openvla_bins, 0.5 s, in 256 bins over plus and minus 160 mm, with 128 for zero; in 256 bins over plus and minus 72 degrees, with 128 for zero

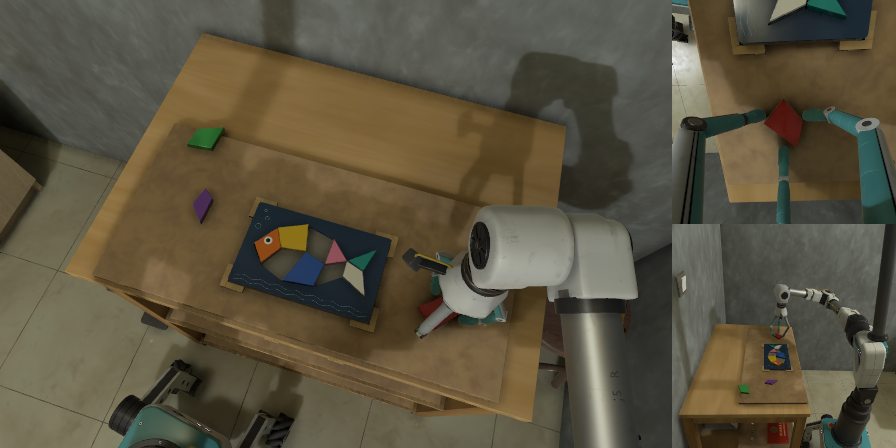R 167 138 704, -3 40 92, 76 -59 28, 56, tips 0 -34 200, 30 17 200, -30 17 200. Base. Camera 734, 3 -40 -92

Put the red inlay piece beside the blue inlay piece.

128 130 134 128 128 128 81 128 128 128 128 128 128 128 128 128 128 128 128
